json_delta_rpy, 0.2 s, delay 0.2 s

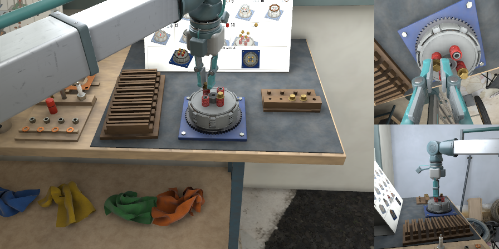R 679 -489 104, 0 0 -100, -35 -94 0, 11. Base. Camera -12 -528 581, 74 10 -66, 9 -99 -5

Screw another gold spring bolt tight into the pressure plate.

{"arm": {"position": {"x": -0.4, "y": 0.2, "z": 0.0}, "rotation": {"roll": 0.1, "pitch": 0.2, "yaw": -23.8}, "grip": 0.00}}
